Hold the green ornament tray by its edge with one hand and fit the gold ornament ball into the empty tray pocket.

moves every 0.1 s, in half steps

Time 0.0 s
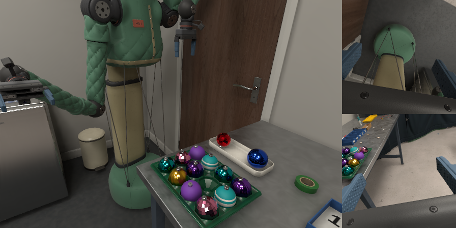C523 R396552385567522429428493431110e387609525 L521530515500600500426500432110e556365567

R501496503 L500498504
R511498502501498503500 L496500495498502499500e507510485
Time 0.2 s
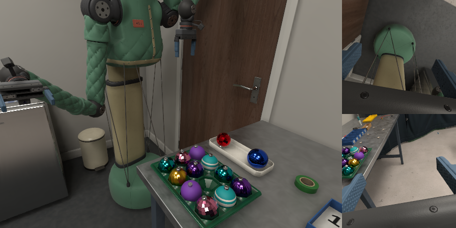C523 R397552385567522429428493431110e387609525 L520530515500600500426500432110e556365567

R526500500504496505493 L489504481496506495492e504516472
R551506495507494512500 L478512457490512489500e495522449
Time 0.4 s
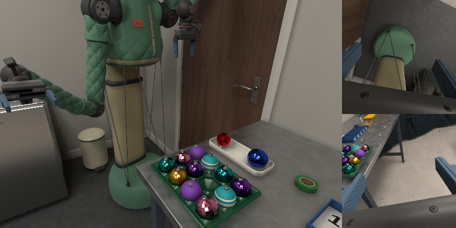C523 R400552384567525430430492429103e386609525 L519531512503600498424501435103e556366565

R578512491511490516491 L465518432484518485485e486532426
R596516488513486520500 L458522418480522483500e490542415
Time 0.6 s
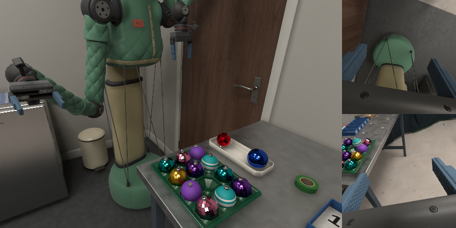C523 R410554383568533435433491426098e386609522 L515533504508599492420502440095e554369558

R605518489515486521494 L454522409480524480494e475542410
R605520492515486521500 L458522413480524480500
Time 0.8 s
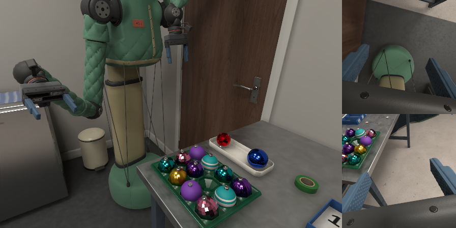C523 R421557381568542440438490422092e386608517 L510536493515598484415504447089e551373548

R603520492515486521495 L459522416479526477493e432530411
R600522493514486523500 L459522416479526477500e457546412
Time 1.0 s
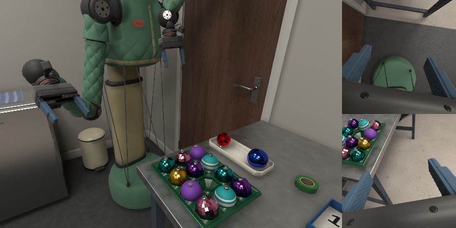C523 R429559380568548445442489419087e386607511 L507538486519596478412507453082e543375540

R604524491514484523494 L461526417480526475493e505576415
R606526490515484521500 L467526419482526476500e544600421
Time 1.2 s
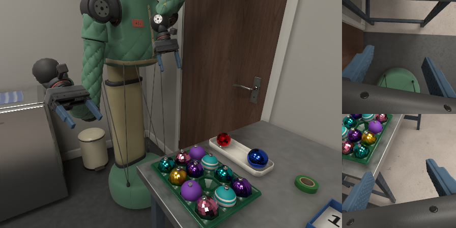C523 R443563378566558453449489415081e387606505 L501542475526591467408513463075e542382531

R604528491515486521496 L471528419482526476492e555612426
R604532491514486523500 L473528420482526476500e532606425
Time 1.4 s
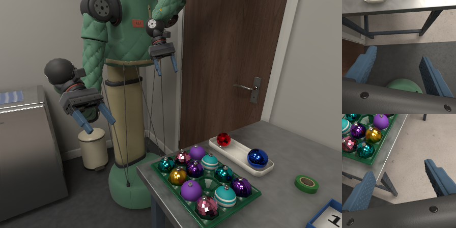C523 R454566376563566459454490412077e389604498 L498545466530586459406519471067e548393524

R599534490514486523497 L472528422483526475493e522608429
R598532492515486521500 L469528423484526473500e525616433
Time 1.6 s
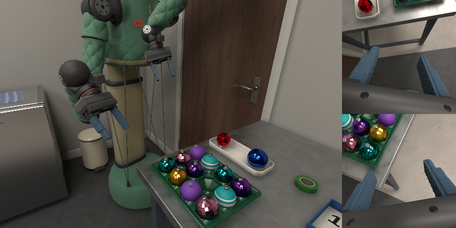C523 R465571375559573466459491409074e391602491 L495548457533581451406526479060e550403516

R594534491513486520500 L471532427484526473492e528618442
R594534491513486520500 L476532430486526474500e523612450
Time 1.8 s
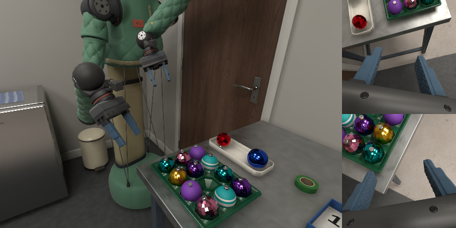C523 R475575373555579473465493407074e395600484 L492552449535575444407534486052e552415510

R599538490515486521500 L482534431487528475492e518612457
R596538491513486520500 L489536433487528475500e523610465
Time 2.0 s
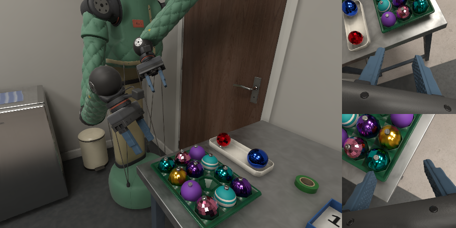C523 R485579372550585481470496405074e401598477 L490556441536569438409541494044e554426506

R591538492511486519500 L491538437490528475491e521608471
R573530495511490516500 L490540439492530476500e524610477
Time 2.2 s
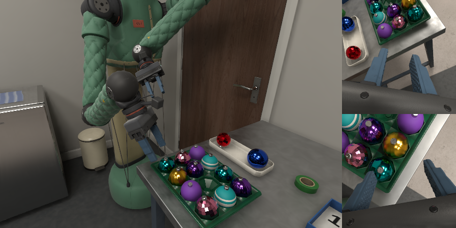C523 R493583371546588485474497403074e406595472 L489559436535565433412547499035e556436503

R550520497508494510500 L493542441493530474493e527610484
R526508500504496505500 L498546444493530474500e525602490
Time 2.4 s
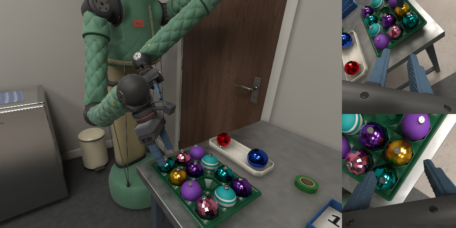C523 R499586370542590490477500403074e410593468 L488565427533559427418557509028e558447501

L502548449495532475496e532600499
L507548452498532477500e536600507
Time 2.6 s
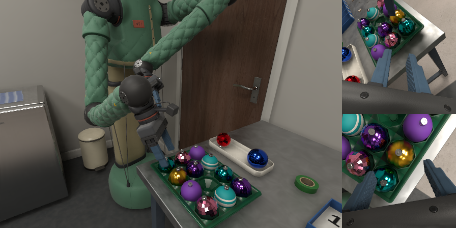C523 R500586370541591491477500403074e411593468 L487570421529556422425564518024e561457500

L513550458500532478500e539596513
L519556463501534477500e542596520
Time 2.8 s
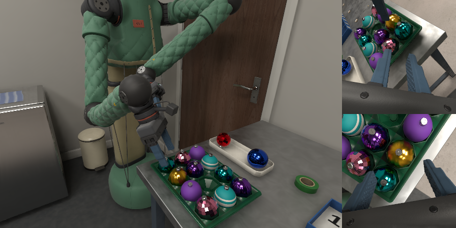C523 R500586370541591490477500403074e411593468 L488576417524554419433569526024e564466502

Re506496494 L524558466502534478500e538582522
L527556472504534479500e534568522
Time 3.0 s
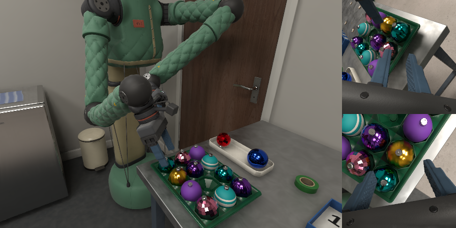C523 R500586370541591490477500403074e411593468 L491582413519553417442574534024e569474504

Re509496494 L529552478503532481500e531558522
L532556483505532482500e531556525
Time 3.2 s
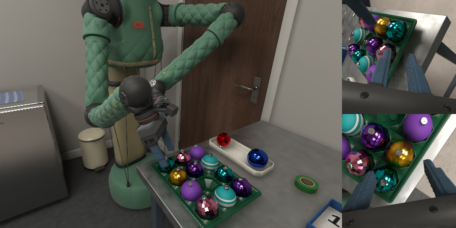C523 R500586370541590490477500403074e412594468 L494588410513553416451577541024e572480506

R501492503 L535548487505532482500e530548527
L530550493505528484500e525546523
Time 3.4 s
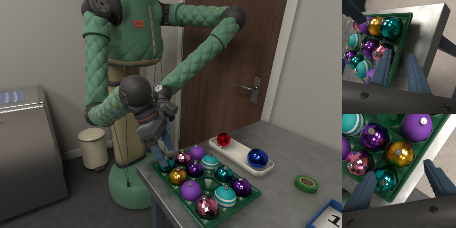C523 R500586370541591490477500403074e411593468 L497594408507554416462579548024e575485509

L522530495504520491500e515530514
L513516499502510494500e510524511
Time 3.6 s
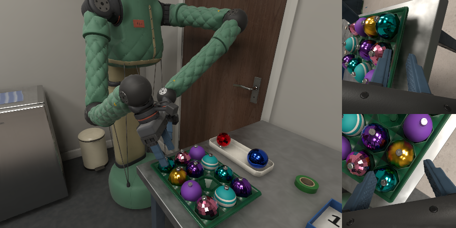C523 R500586370541591490477500403074e411593468 L499597408503555416467580551024e577487511

Le502516504
L501496503500502500500
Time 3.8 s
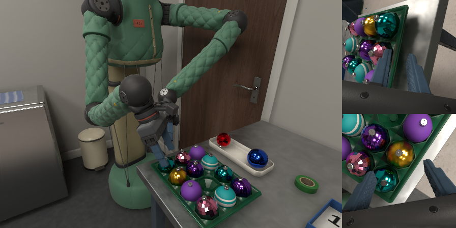C523 R500586370541590490477500403074e411592468 L500597407503555416468580551024e578488512

hold
hold
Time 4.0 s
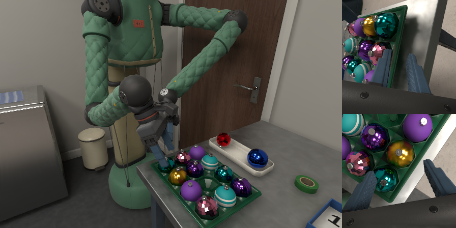C523 R500586370541590490477500403074e411593468 L500597407502555416468580551024e578488512

hold
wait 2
R500494504 L498496506
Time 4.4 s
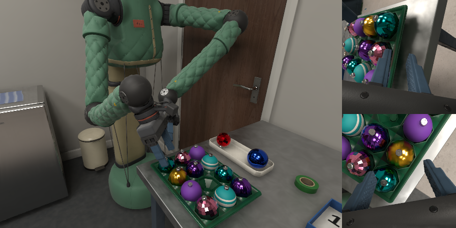C523 R500586370541590490477500403074e412593468 L500597408502555416468580551024e578488512

R500492504
hold
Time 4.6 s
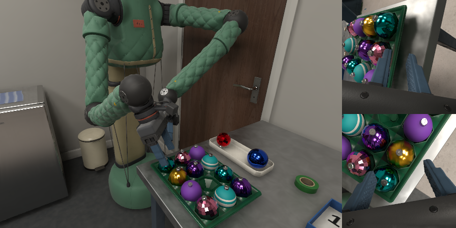C523 R500586370541590490477500403074e412593468 L500597408502555416468580551024e579488512

hold
hold
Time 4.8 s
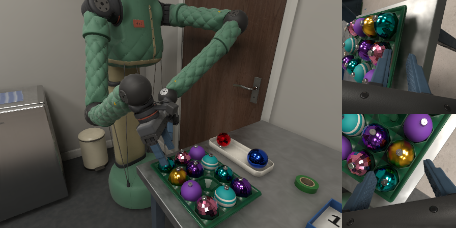C523 R500586370541590490477500403074e412593468 L500597408502555416468580551024e579488512

R501500503 L502500494
R503502502 L501506484
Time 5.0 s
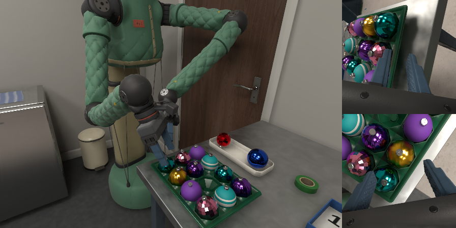C523 R500586370541590490477500403074e412593468 L500597407502555416468580551024e578488512

R504504500 L501514472
R506506499 L503520466e484544495
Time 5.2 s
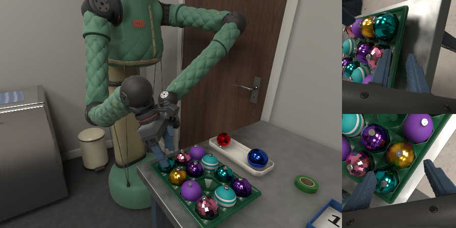C523 R500587370541591490477500403074e412593468 L500600403502555416468580551024e577490511

R506508499 L503518469e492560505
R506508502 L503518473
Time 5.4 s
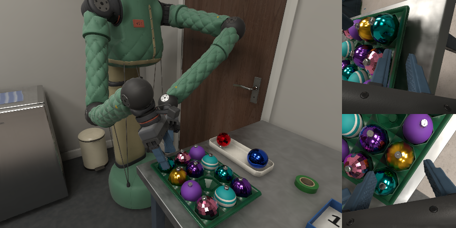C523 R501589369541590490477500403074e412593468 L500602399502555417468580552024e577495512

R505504503 L504514476
R503502502 L500512478
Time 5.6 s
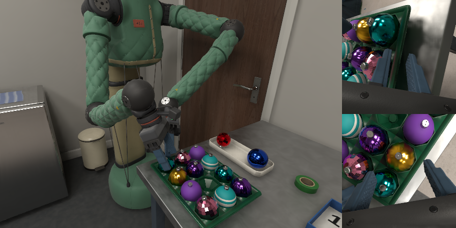C523 R502589369541591490477500403074e412593469 L501604397502555416468580552024e575498511

L498508484
L499504490
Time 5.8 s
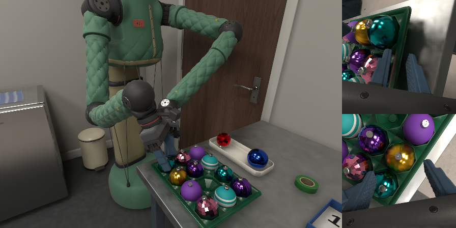C523 R502590369541590490477500403074e412593469 L500605395502555416468580551024e574500510

hold
L502498501
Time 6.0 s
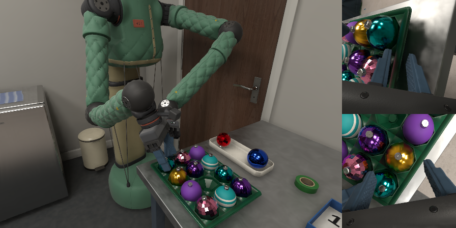C523 R502590369541590490477500403074e412593469 L500605394502555416468580551024e574500510

L502496504500498500483
L501496503
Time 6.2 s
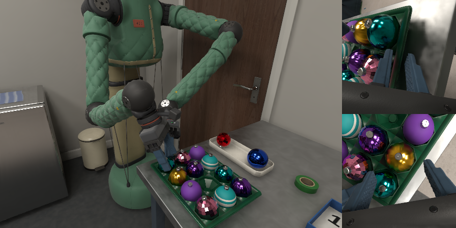C523 R502590369541590490477500403074e412593469 L500605394503555416468580551011e574500510

hold
hold
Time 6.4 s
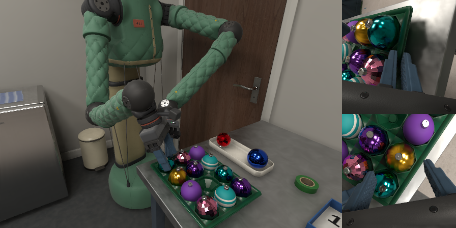C523 R502589369541590490477500403074e412593469 L500605394503555416468580551009e573500510

hold
hold
R506506502
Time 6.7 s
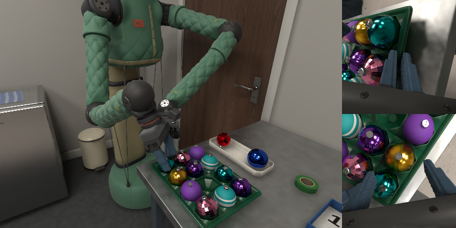C523 R502590369541590490477500403074e412593469 L500605394503555416468580551009e573500510

R510518499
R514528500
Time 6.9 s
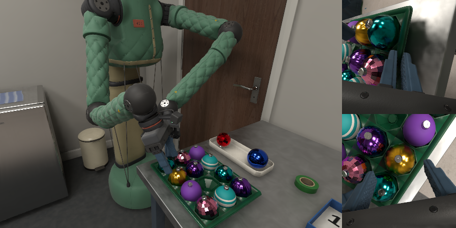C523 R503592369541590490477500403074e413593469 L500605394503555416468580551009e573500510

R517534499
R517536499
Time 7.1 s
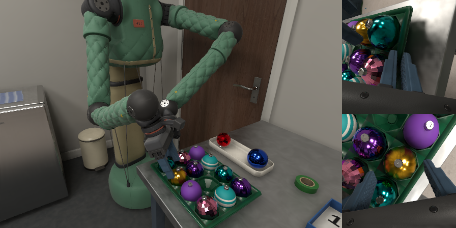C523 R505597368542590491477500403074e414593470 L500605394503555416468580551009e573500510

R516530498
R512526500
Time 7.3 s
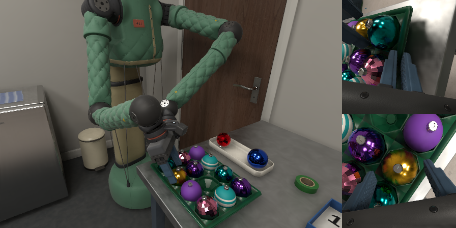C523 R507600368541591490477500403074e415594471 L500605394503555416468580551009e573500510

R510518499
R506512502
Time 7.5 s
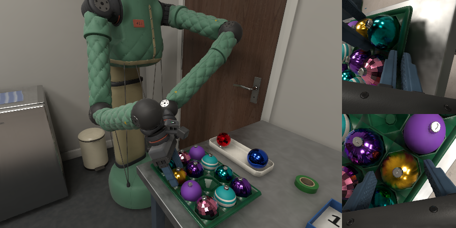C523 R507602368541591490477500403074e415594471 L500605394503555416468580551009e573500510

R504506500
hold
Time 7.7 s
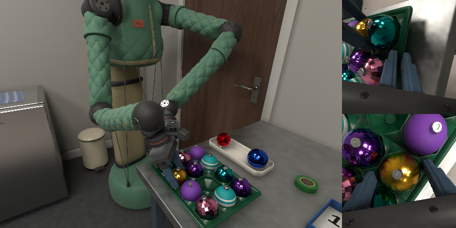C523 R508603368541591490477500403074e416594471 L500605394503555416468580551009e573500510

R501496503
R500496504500500500497
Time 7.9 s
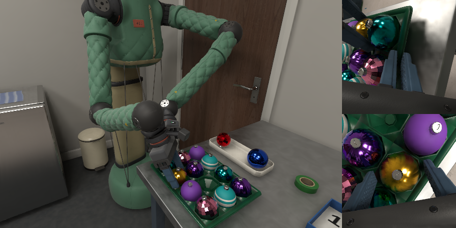C523 R508603368541590490477500403074e416594471 L500605394503555416468580551009e573500510

hold
R501496503500500500497
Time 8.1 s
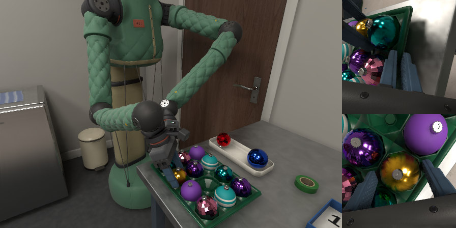C523 R508604368541591491477500403067e416594471 L500605394503555416468580551009e573500510

hold
R501496503500500500497
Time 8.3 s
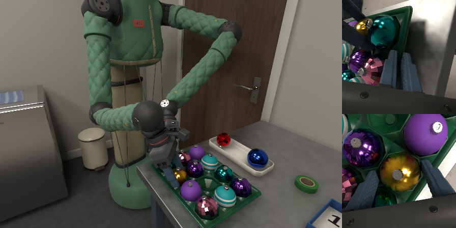C523 R508603368541591491477500403064e416594471 L500605394503555416468580551009e573500510

hold
R501496503500500500497
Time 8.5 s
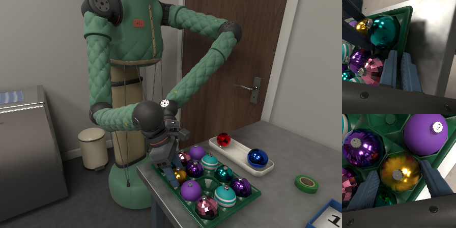C523 R508604368541591491477500403061e416594471 L500605394503555416468580551009e573500510

hold
R501496503500500500497
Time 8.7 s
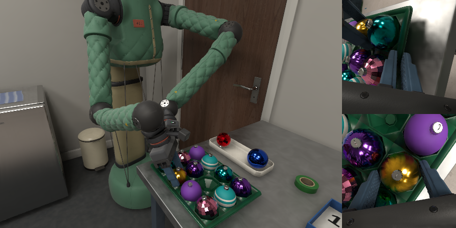C523 R508604368541591491477500403059e416594471 L500605394503555416468580551009e573500510

hold
R501496503500500500497
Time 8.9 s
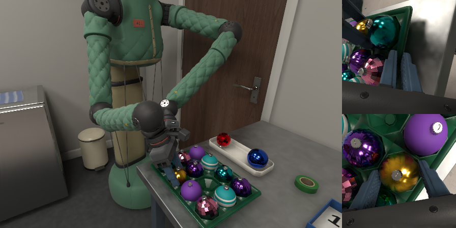C523 R508604368541591491477500403059e416594471 L500605394503555416468580551009e573500510

hold
R501496503498500499497
hold
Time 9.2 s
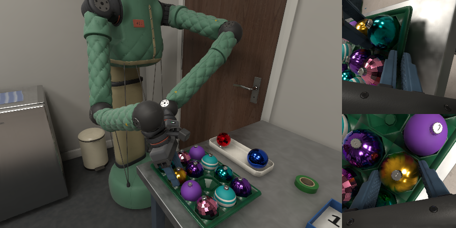C523 R508604368542590490477500403059e416594471 L500605394503555416468580551009e573500510

hold
R498486503e502492482
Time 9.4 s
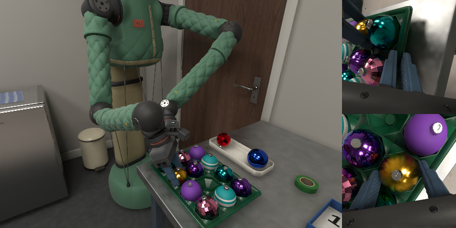C523 R508603368542590490477500403059e416594471 L500605394503555416468580551009e573500510

R498474503
R499456502
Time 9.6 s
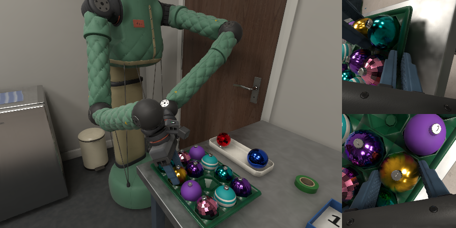C523 R508601368542590490477500403059e415594470 L500605394503555416468580551009e573500510

R502444501
R512442500
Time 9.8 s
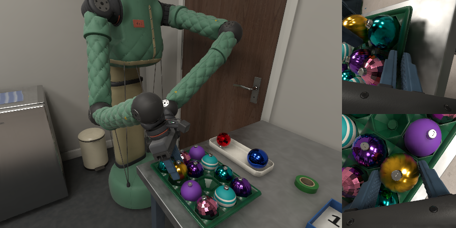C523 R508596368542590490477500403059e416593469 L500605394503555416468580551009e573500510

R525452497
R548466493
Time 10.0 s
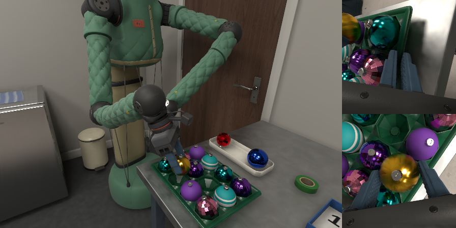C523 R511591367542590490477500403059e419591467 L500605394503555416468580551009e573500510

R565480487 L501498503
R575492487
